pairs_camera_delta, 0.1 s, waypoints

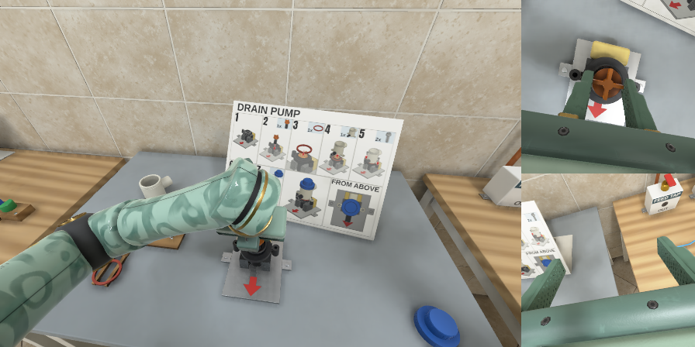R 461 -36 201, 18 3 98, 98 11 -18, 110. L -10 123 448, 5 46 89, 99 8 -9, 35. Base. Head 8 39. Camera 487, 0 -78 -63

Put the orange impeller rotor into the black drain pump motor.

R: position x=+0 y=+0 z=+0 | L: position x=-2 y=+14 z=+12 rotation rx=+0.0 ry=-0.1 rz=+0.0 grip=-10 | base forward=+0 left=-1 turn_left=+0.0 | head pan=-0.5 tilt=+0.1
